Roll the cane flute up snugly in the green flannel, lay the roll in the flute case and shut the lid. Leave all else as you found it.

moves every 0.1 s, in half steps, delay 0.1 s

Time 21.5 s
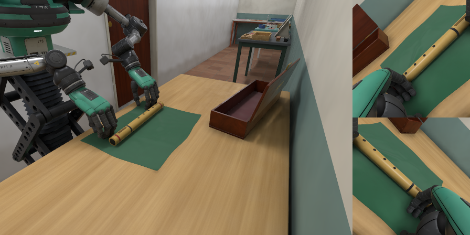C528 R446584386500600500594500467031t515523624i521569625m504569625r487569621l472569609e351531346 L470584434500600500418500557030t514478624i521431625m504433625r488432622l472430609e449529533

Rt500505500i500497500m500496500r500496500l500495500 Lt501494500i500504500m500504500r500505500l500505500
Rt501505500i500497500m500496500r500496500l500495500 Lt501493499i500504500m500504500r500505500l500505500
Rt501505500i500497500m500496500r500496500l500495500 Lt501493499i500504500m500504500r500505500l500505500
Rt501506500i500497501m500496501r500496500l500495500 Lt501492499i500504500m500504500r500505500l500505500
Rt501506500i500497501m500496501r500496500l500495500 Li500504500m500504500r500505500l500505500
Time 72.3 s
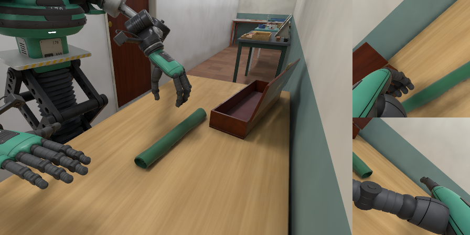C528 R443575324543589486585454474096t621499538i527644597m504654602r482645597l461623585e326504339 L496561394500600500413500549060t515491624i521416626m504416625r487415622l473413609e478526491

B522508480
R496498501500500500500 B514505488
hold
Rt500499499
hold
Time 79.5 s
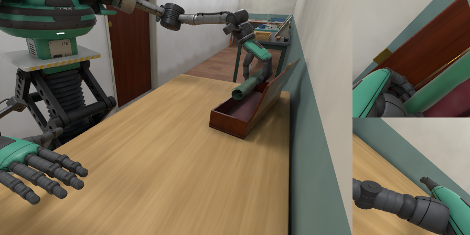C528 R445575318542589484583455468096t622500538i527644597m504654602r482645597l461623585e330504340 L571559434500600500420500561027t516477625i521435626m504435625r487437622l473439609e495513511

L500580503
L499570501
L500550500
L500534500e499504493
L499526501
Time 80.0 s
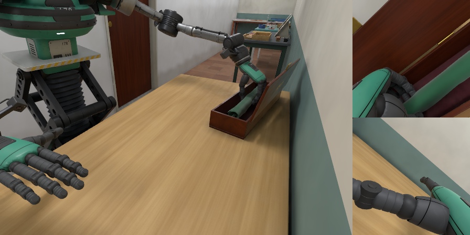C528 R445575318542589484583455468096t622500538i527644597m504654602r482645597l461623585e330504340 L572577435500600500421500561027t516477625i521435626m504435625r487437622l473439609e493519509

L499512501
hold
hold
hold
L500500500
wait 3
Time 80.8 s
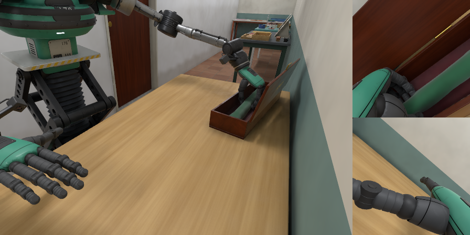C528 R445575318542589484583455468096t622500538i527644597m504654602r482645597l461623585e330504340 L571581435500600500421500561027t517477625i521435626m504435625r487437622l473439609e492519508

Lt499485497i500506499m501501500r501501499l500497500
Lt499494498i500499499m500496500r501495499l500491500
Lt498502500i500492500m500492501r501491499l499486500
Lt498504499i500492499m500492500r500490499l500488500
Lt499506500i500493500m500494500r500493500l500492500
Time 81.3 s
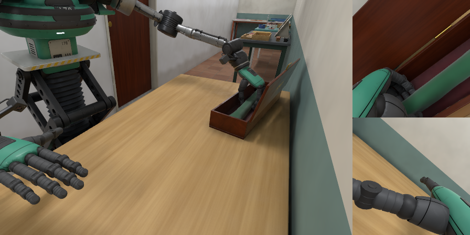C528 R445575318542589484583455468096t622500538i527644597m504654602r482645597l461623585e330504340 L571581435500600500421500561031t516476624i521430625m504430625r488430621l472428610e492519508

Lt499506500i500497500
Lt499505500m500499500
L499498501t500506500i500501500
L499484501m500498500
L499466501
L500444500
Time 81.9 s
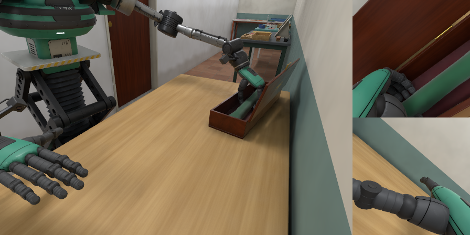C528 R445575318542589484583455468096t622500537i527644597m504654602r482645597l461623585e330504340 L571580435500600501420500561038t515480624i521426625m504428625r488425622l472423610e492519508

L500428500t500501500
L501414499t500499500
L501404499t500497500m500501500
L504398499493500493500
L506400494486500483500
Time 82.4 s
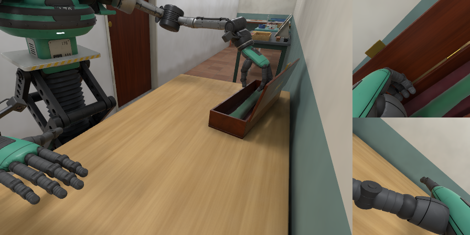C528 R445575318542589484583455468096t622500537i527644597m504654602r482645597l461623585e330504340 L571563435501600500420500561042t515483624i521426625m504425625r488425622l472423610e494513512

L510404493481500477500
L516410488478502474500
L532428472479502473500e503490503
L549448456481500474500
L555468448482500478500
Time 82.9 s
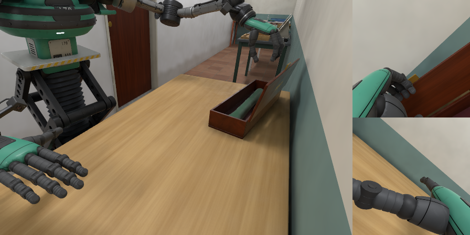C528 R445575318542589484583455468096t622500537i527644597m504654602r482645597l461623585e330504340 L575537432520597485423525559040t515481624i521426625m504426625r488425622l472423610e494509517

L555484450485500481500
L538494467490500487500
L513498488
hold
hold
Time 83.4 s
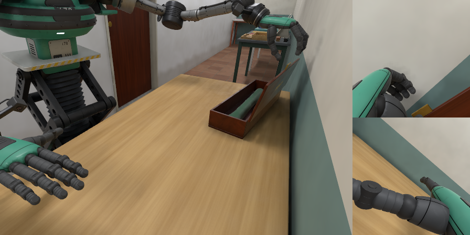C528 R445575318542589484583455468096t622500537i527644597m504654602r482645597l461623585e330504340 L588530421534590474429543555039t515481624i521426625m504426625r488425622l472423610e496511507

L500518503
L501536504
L501546504500498500500
L500542503
L499540501
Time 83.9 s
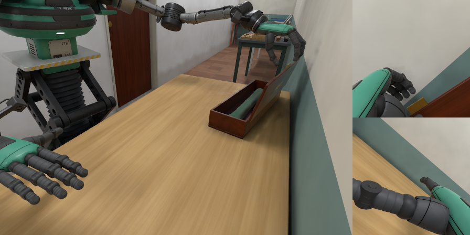C528 R445575318542589484583455468096t622500537i527644597m504654602r482645597l461623585e330504340 L588536421535590474429544555039t515481624i521426625m504426625r488425622l472423610e496513508

L497532503
L484520512
L471504522
L464502529
L461508529
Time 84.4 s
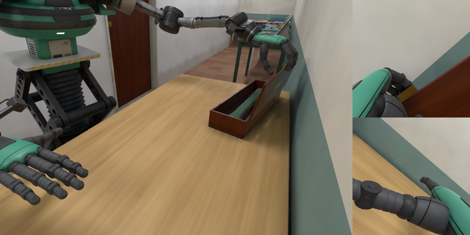C528 R445575318542589484583455468096t622500537i527644597m504654602r482645597l461623585e330504340 L585543424535590474428544554040t515481624i521426625m504426625r488425622l472423610e493516512

L463510527
L464512526
L465518527e485488542
L465528527497500500500
L461538532490500490500
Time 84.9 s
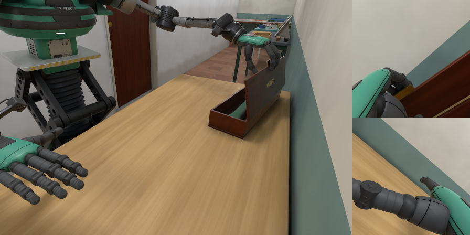C528 R445575318542589484583455468096t622500537i527644597m504654602r482645597l461623585e330504340 L576546431536590474429544554040t515481624i521426625m504426625r488425622l472423610e489514524

L458542532482500478500
L455544529478502474500
L457546524479502475500
L464548526482500478500
L471548528486498480500
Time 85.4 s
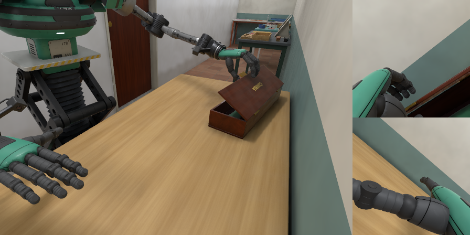C528 R445575318542589484583455468096t622500537i527644597m504654602r482645597l461623585e330504340 L565557438550577461439564547040t515481624i521426625m504426625r488425622l472423610e473526535

L480546522489498483500
L486544514490498487500
L493540507
L496536504
L488520508
